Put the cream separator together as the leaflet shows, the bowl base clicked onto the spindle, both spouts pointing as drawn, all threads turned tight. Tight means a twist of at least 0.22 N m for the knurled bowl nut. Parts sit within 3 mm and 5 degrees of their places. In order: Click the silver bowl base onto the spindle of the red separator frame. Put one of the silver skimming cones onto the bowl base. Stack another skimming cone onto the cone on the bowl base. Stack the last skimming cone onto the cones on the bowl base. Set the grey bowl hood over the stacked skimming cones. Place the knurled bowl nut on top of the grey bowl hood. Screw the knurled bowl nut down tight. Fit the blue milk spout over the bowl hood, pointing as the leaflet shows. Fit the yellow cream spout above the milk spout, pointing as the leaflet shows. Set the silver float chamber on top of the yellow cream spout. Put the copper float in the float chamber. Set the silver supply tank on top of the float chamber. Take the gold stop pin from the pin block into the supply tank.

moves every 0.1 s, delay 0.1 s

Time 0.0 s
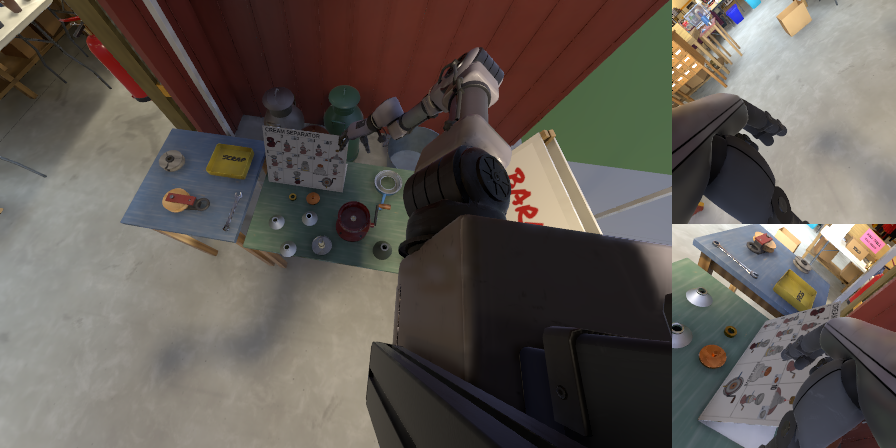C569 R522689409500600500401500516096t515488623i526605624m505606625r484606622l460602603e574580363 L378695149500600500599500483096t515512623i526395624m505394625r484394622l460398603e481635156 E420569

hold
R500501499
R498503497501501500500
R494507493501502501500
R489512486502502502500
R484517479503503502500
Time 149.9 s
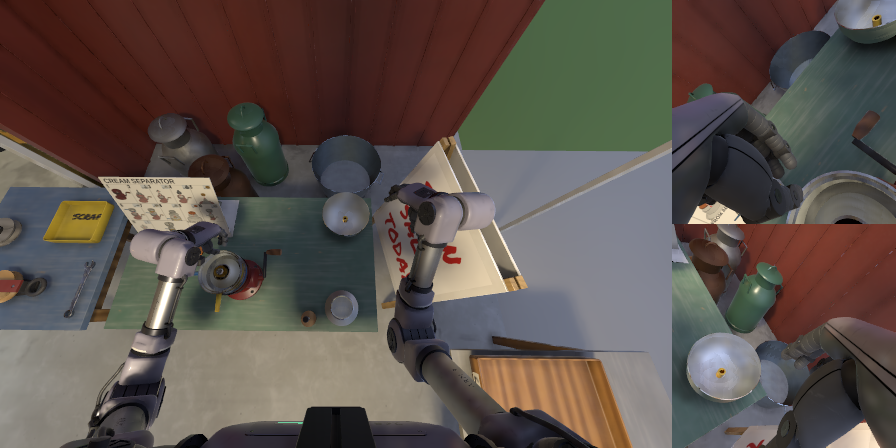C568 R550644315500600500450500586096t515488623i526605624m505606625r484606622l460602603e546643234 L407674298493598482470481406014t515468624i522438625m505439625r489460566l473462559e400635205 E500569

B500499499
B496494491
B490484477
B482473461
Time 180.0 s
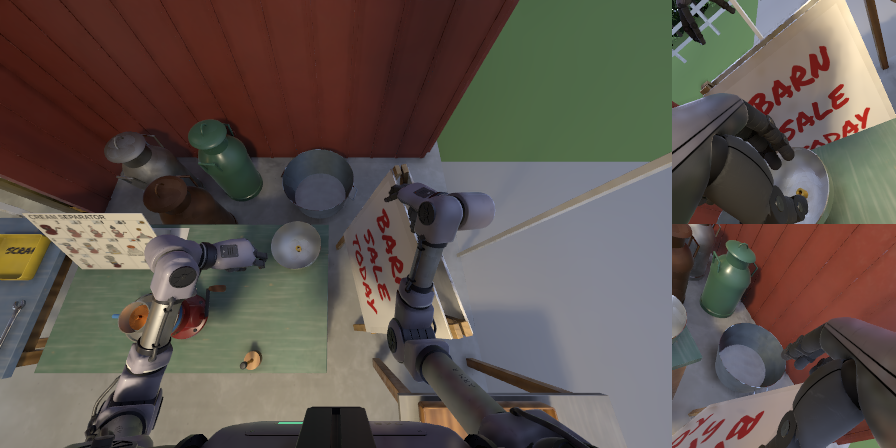C568 R550644315500600500450500586096t515488623i526605624m505606625r484606622l460602603e546643234 L440661280500600500404500474035t515478624i523428625m505428625r489460566l473462559e400635200 E500569

hold
hold
hold
hold
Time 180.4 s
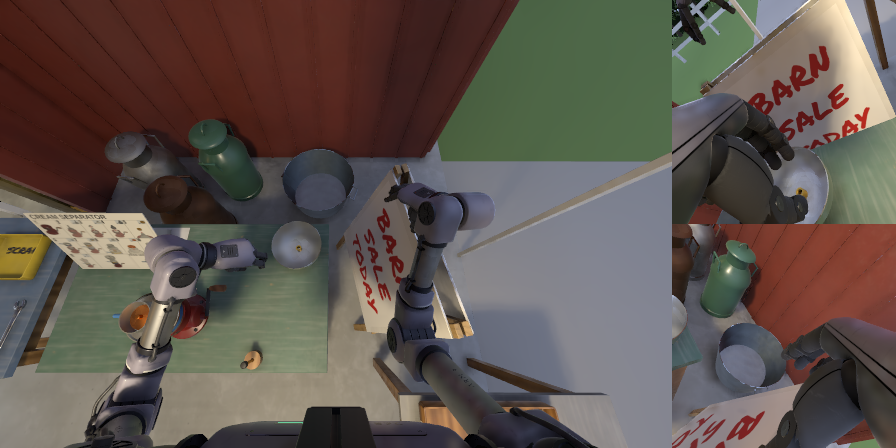C568 R550644315500600500450500586096t515488623i526605624m505606625r484606622l460602603e546643234 L440661280500600500404500474035t515478624i523428625m505428625r489460566l473462559e400635200 E500569

L504502506500498500500
L508507513500496500500
L513517519500495500500
L514526521500495500500
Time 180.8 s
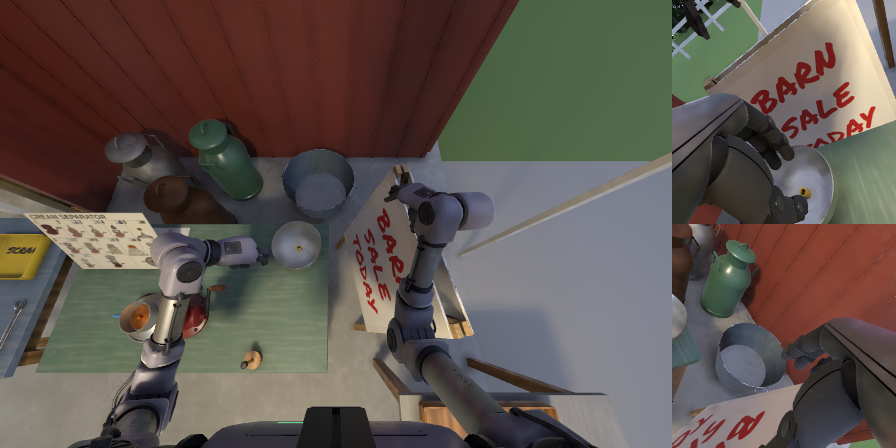C568 R550644315500600500450500586096t515488623i526605624m505606625r484606622l460602603e546643234 L442663283500600500405500470035t515478624i523428625m505428625r489460566l473462559e405638202 E500569

L516534522500494500500
L516538524500494501500
L516540525500495501500
L516540525501495501500
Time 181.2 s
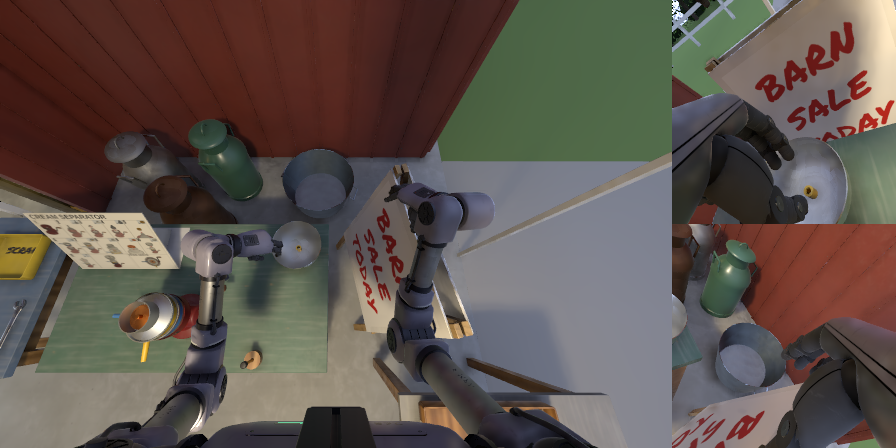C568 R550644315500600500450500586096t515488623i526605624m505606625r484606622l460602603e546643234 L448678293501600499407500463035t515478624i523428625m505428625r489460566l473462559e427646208 E500569

L516541525501495501500
L517542524501495501500
L516542525501495501500
L516543526501494500500
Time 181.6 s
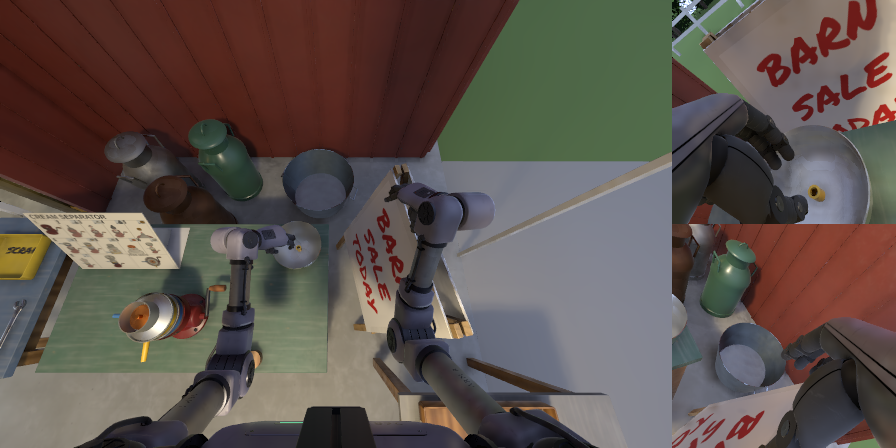C568 R550644315500600500450500586096t515488623i526605624m505606625r484606622l460602603e546643234 L455695303500600499410500457035t515478624i523428625m505428625r489460566l473462559e441648215 E500569

L516542526501494500500
L514538523501495501500
L509525515
L503510506501498501500
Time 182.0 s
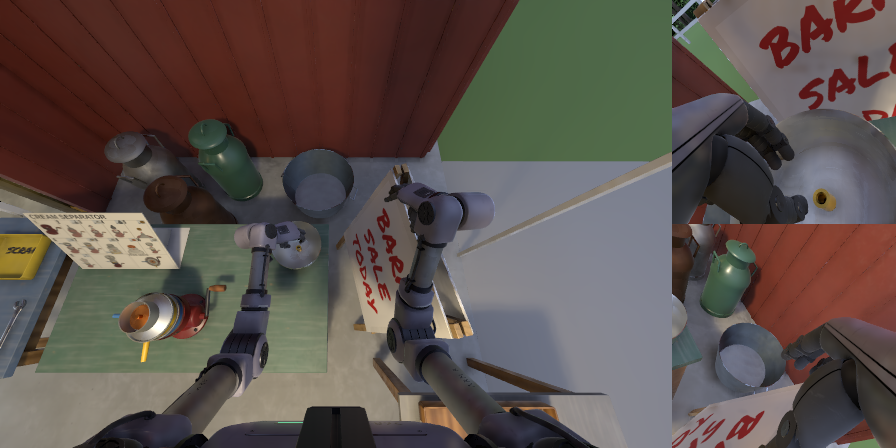C568 R550644315500600500450500586096t515488623i526605624m505606625r484606622l460602603e546643234 L462711313500600499413500450035t515478624i523428625m505428625r489460566l473462559e449646225 E500569

hold
hold
hold
hold
L499500500
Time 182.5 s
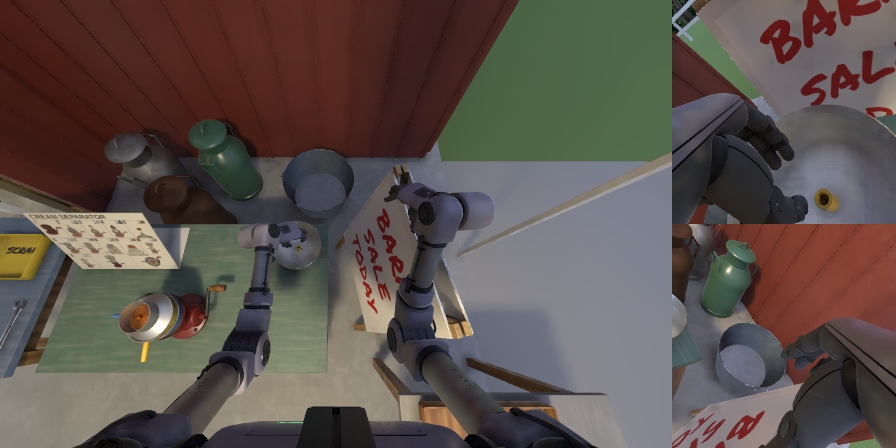C568 R550644315500600500450500586096t515488623i526605624m505606625r484606622l460602603e546643234 L462712314500600500414500449035t515478624i523428625m505428625r489460566l473462559e450646226 E500569

hold
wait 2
L500518500
L500535500
L500541500500501499500
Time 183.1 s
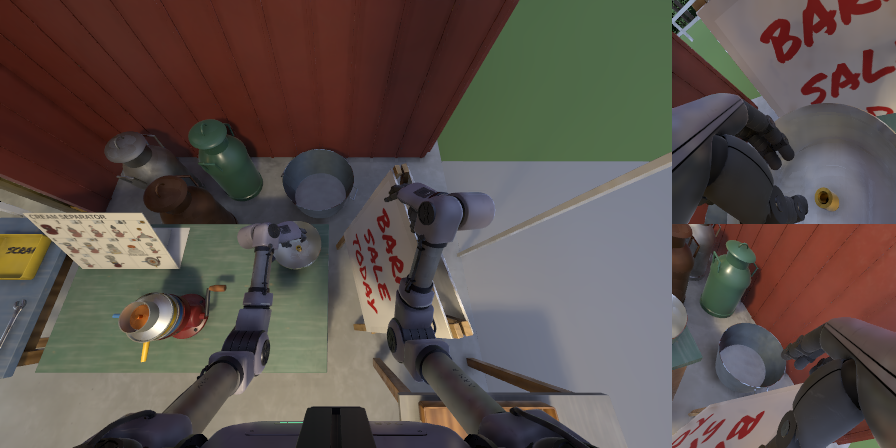C568 R550644315500600500450500586096t515488623i526605624m505606625r484606622l460602603e546643234 L462714314500600500414500449035t515478624i523428625m505428625r489460566l473462559e450646227 E500569

L500537500
L500533500
L500529500
L500518500
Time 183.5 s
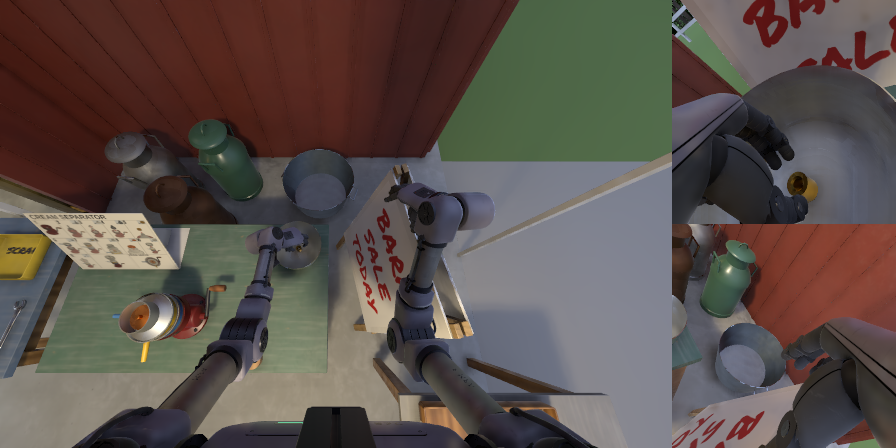C568 R550644315500600500450500586096t515488623i526605624m505606625r484606622l460602603e546643234 L462730313501600500413500450035t515478624i523428625m505428625r489460566l473462559e448644235 E500569

hold
hold
Lt500498500m500502500
Lt500495500i500504500m500505500
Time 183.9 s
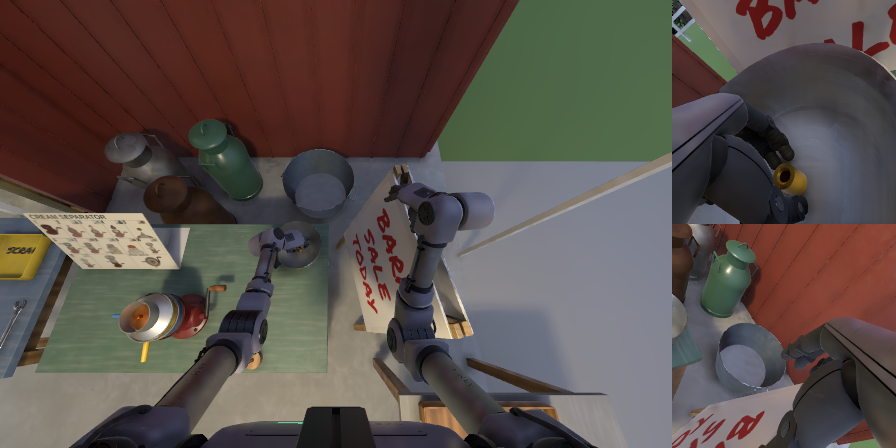C568 R550644315500600500450500586096t515488623i526605624m505606625r484606622l460602603e546643234 L462735313501600500413501450035t515478624i523428625m505428625r489460566l473462559e448642238 E500569

Lm500505500
Lt500496500m500505500
Lt500496500i500504500m500505500
Lm500505500
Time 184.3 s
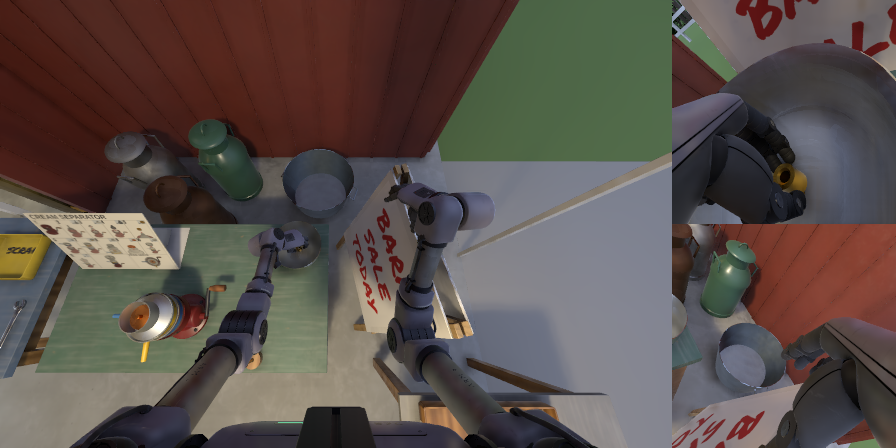C568 R550644315500600500450500586096t515488623i526605624m505606625r484606622l460602603e546643234 L462735313501600500413501450026t515473624i522432625m505433625r489460566l473462559e448642238 E500569

Lt500496500i500503500m500505500
Lt500501500i500504500m500505500
Lm500501500
Li500504501
Li500504500
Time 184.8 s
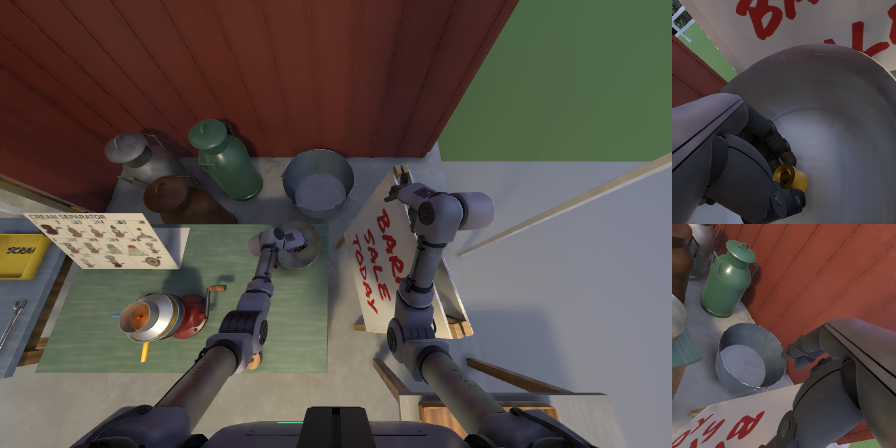C568 R550644315500600500450500586096t515488623i526605624m505606625r484606622l460602603e546643234 L462735314501600500413501450020t515473625i522437625m505439626r489460566l473462559e448642238 E500569

Lt500498500i500500499m500502499
Lt501487497i500505498m500507497r500500498l500500499
Lt502476492i499510496m500512495r500500497l500500497
Lt502474491i499512496m500513494
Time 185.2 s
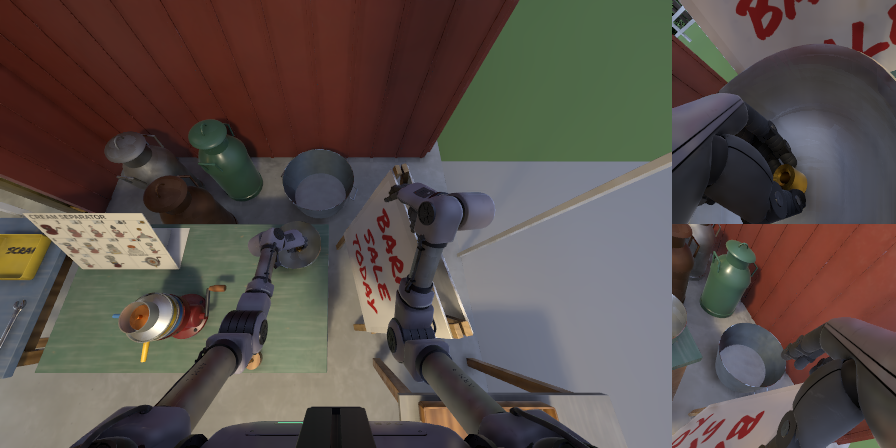C568 R550644315500600500450500586096t515488623i526605624m505606625r484606622l460602603e546643234 L462735313501600500413501450018t515472624i522438625m505439625r489460566l473462559e448642238 E500569

Lt502481494i499510497m500511496r500500497
Lr500500497l500500498
Ll500500498
Lm500510495r500500497l500500498
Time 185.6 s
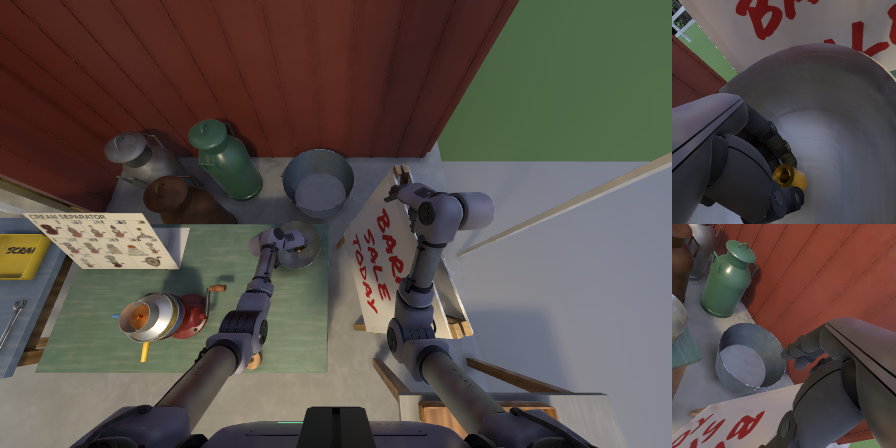C568 R550644315500600500450500586096t515488623i526605624m505606625r484606622l460602603e546643234 L462735313501600500413501450016t515470624i522439625m505440625r489460562l473462556e448642238 E500569

L500499500l500499498
L500492500
L498482501500499500500r500499497l500499498
L488468506500496500500t502478492i499511496m500511495l500499498
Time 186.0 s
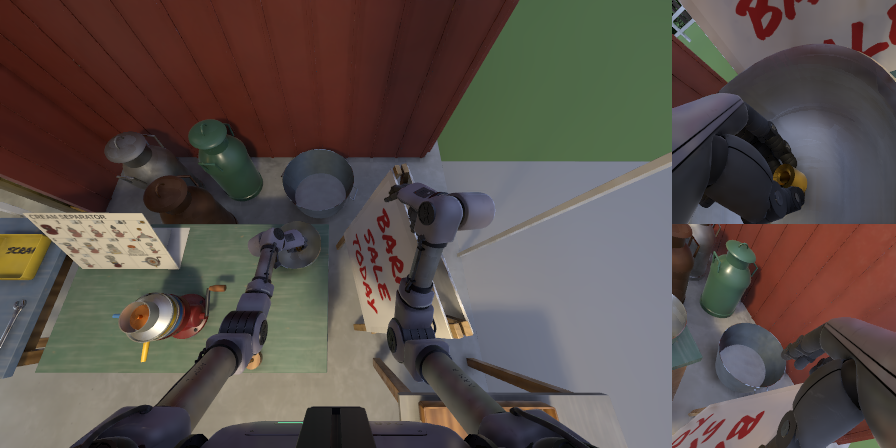C568 R550644315500600500450500586096t515488623i526605624m505606625r484606622l460602603e546643234 L462734313501600500413500450016t515470624i522439625m505440625r489460559l473461553e448643237 E500569

L476457510500493500500t502475491i499512496m500513494
L469452513500491500500t503472489i499514495m500514493r500499499
L469454512500491500500l500499499
L469454512500491500500r500498499
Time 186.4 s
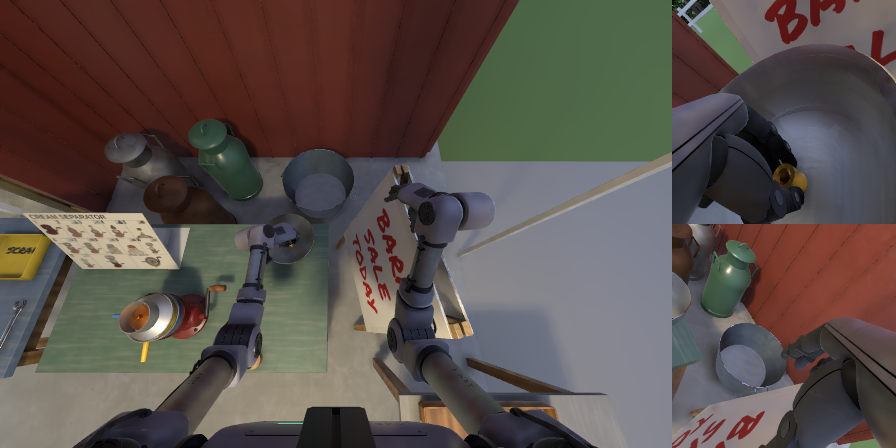C568 R550644315500600500450500586096t515488623i526605624m505606625r484606622l460602603e546643234 L454718316500600500418500443016t515470624i522439625m505440625r488459557l472460551e444645230 E500569

L469454512500491500500
L469454513500491500500
L469454513500491500500
L470454512500491500500
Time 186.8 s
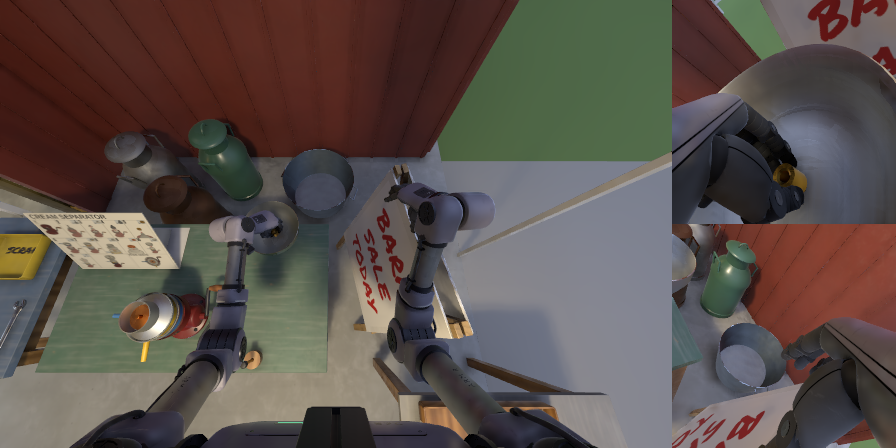C568 R550644315500600500450500586096t515488623i526605624m505606625r484606622l460602603e546643234 L441700321500600500426500433015t515470624i522439625m505440625r488457556l472459551e435645228 E500569

L470454512500491500500
L469453512500491500500
L469454512500491500500
L469455512500492500500
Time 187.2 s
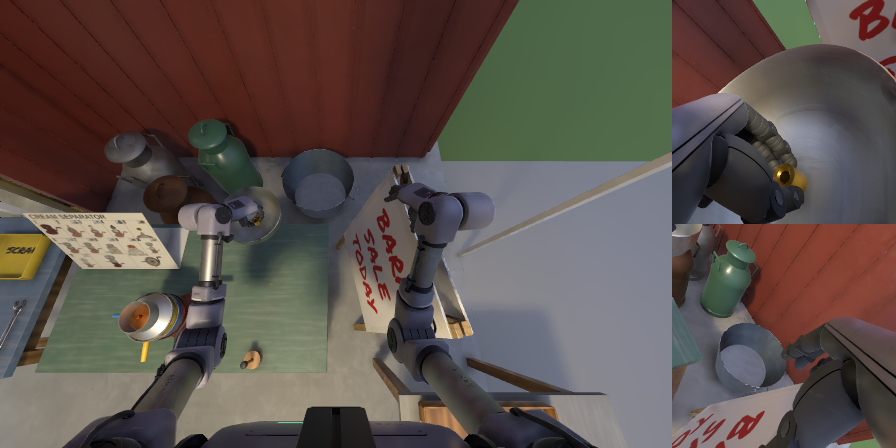C568 R550644315500600500450500586096t515488623i526605624m505606625r484606622l460602603e546643234 L428681326500600500436500423015t515470624i522439625m505440625r488457556l472459551e423642230 E500569

L469454512500491500500
L468453512500491500500
L472457511499492500500
L482472507500495500500
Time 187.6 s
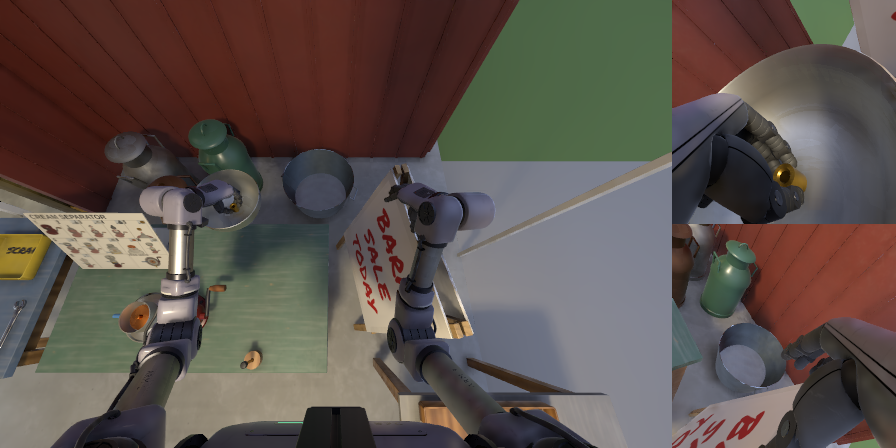C568 R550644315500600500450500586096t515488623i526605624m505606625r484606622l460602603e546643234 L416663330500600500446500416015t515470624i522439625m505440625r488457556l472459551e411635234 E500569

L493489503500498500500
hold
hold
L500498501 B499501501
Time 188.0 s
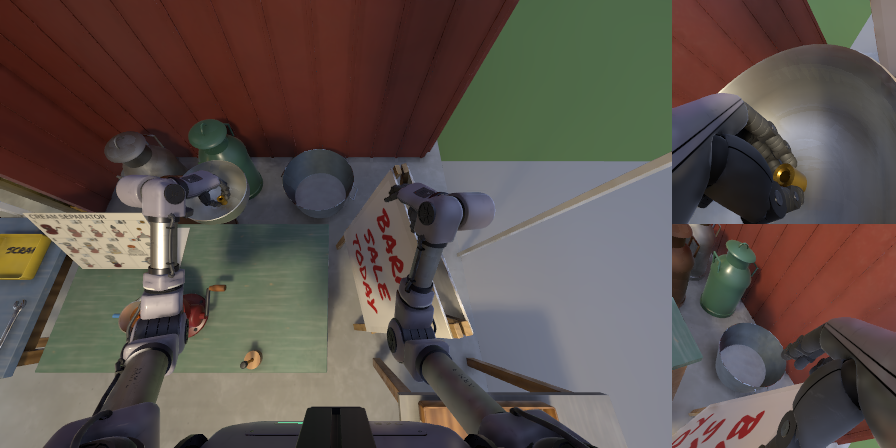C568 R550644315500600500450500586096t515488623i526605624m505606625r484606622l460602603e546643234 L411656332500600500450500414015t515470624i522439625m505440625r488457556l472459551e407632237 E500569

B495501508
B488503522
B479504539
B470506555
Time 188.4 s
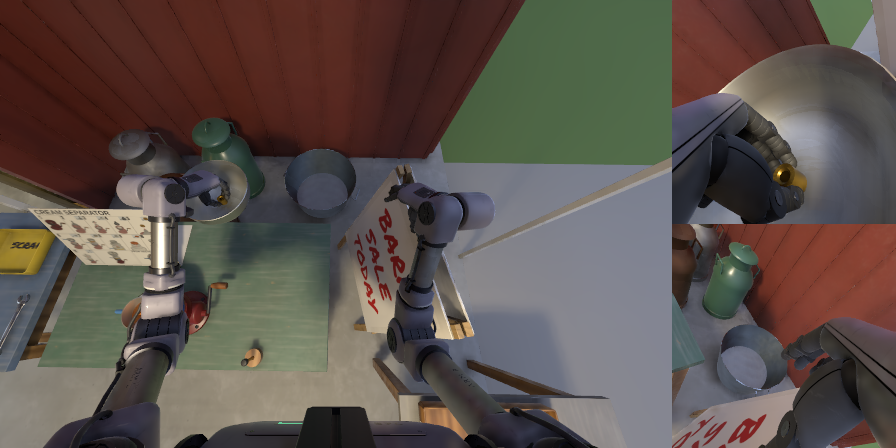C568 R550644316500600500450500586096t515488623i526605624m505606625r484606622l460602603e546643234 L411655333500600500450500414015t515470624i522439625m505440625r488457556l472459551e407632237 E500569

B463506566
B460507571
B458507575
B459507573
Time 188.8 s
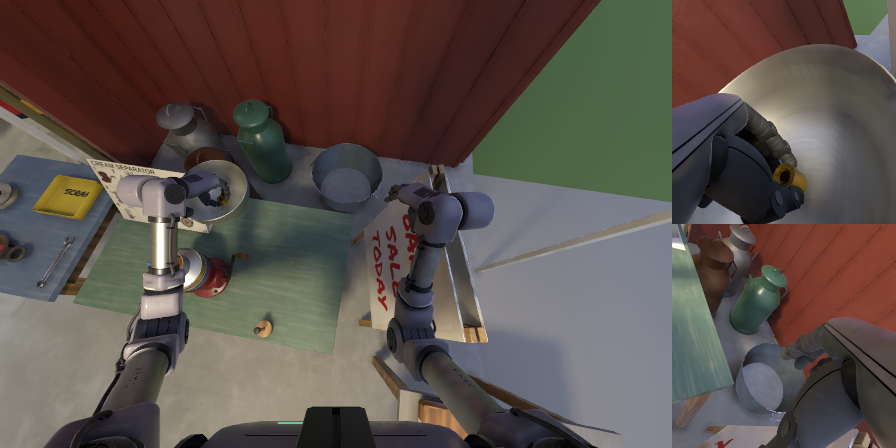C568 R550644315500600500450500586096t515488623i526605624m505606625r484606622l460602603e546643234 L411656332500600500450500414015t515470624i522439625m505440625r488457556l472459551e407632237 E500569

B463506567
B470505555
B477504542
B486502526
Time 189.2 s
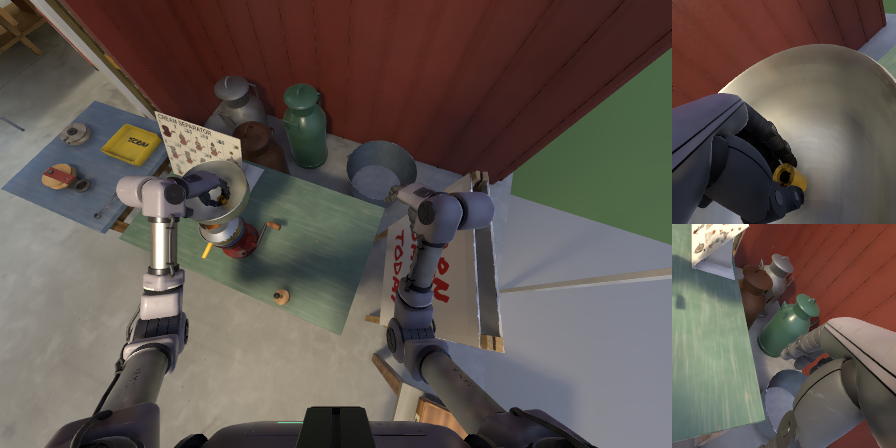C568 R550644315500600500450501586096t515488623i526605624m505606625r484606622l460602603e546643234 L411656332501600500450500414015t515470624i522439625m505440625r488457556l472459551e407632237 E500569

hold
hold
hold
hold
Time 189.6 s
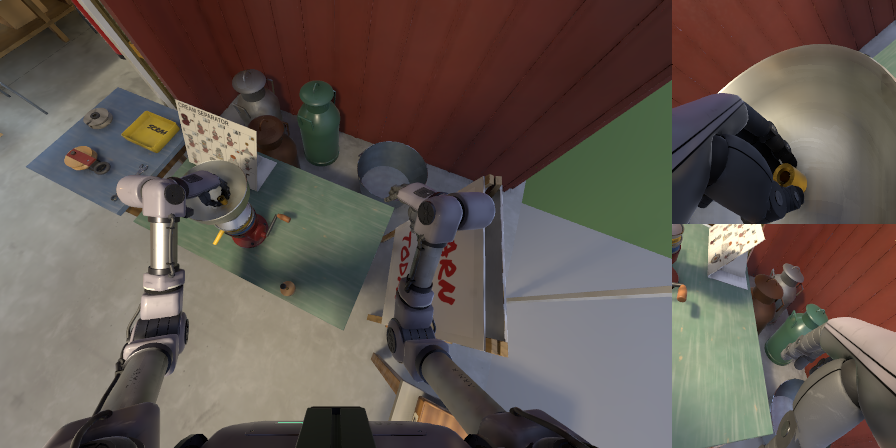C568 R550644315500600500450500586096t515488623i526605624m505606625r484606622l460602603e546643234 L411656332500600500450500414015t515470624i522439625m505440625r488457556l472459551e407632236 E500569

hold
hold
L489508505500497500500
L478518508500495500500
